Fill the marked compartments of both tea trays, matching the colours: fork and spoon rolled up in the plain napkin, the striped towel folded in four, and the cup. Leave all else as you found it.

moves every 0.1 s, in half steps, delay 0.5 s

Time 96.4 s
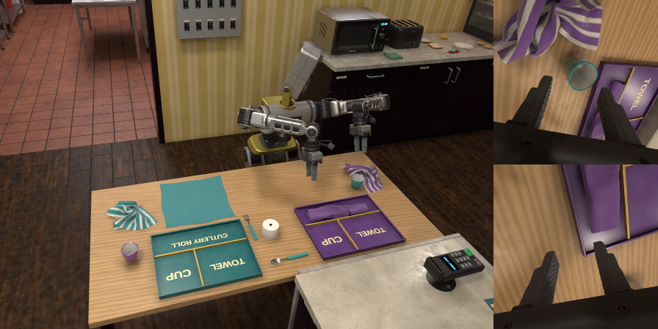C536 R581763584508596475528474408041e509710622 L648759634512591459526457413052e687729708

R453494522502488503500 L515524473515526498500
R449496524504488503504 L516526471517528497497
R447496525504488503500e449494515 L516526471515526498500
R447496525503488505500 L517526472515526498496
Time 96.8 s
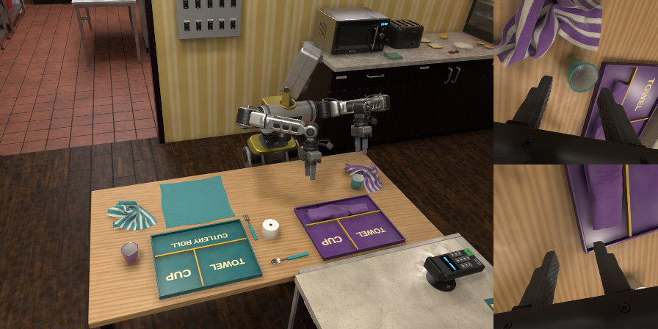C536 R576762586507597476531475408041e505710622 L650761631509593463518462409052e687729707

R447496525503488505500 L518526471515528498500
R446496523502488503500 L518526471515528498500
R446494523502488503500 L518526471515526498500
R447494525503488505500 L518526471514526497500
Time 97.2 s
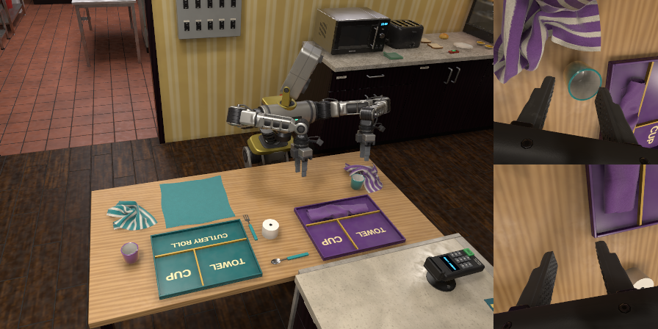C536 R567761590508597478539477411045e494709625 L653766626505596472501472404046e686730701

R447496525505490504500 L518526471514528497500
R447496525505490504500 L517526472515528498500
R451496523503488505500 L517524472515526498500e480500461
R457496522502490503506 L516522475512522498496e479498463
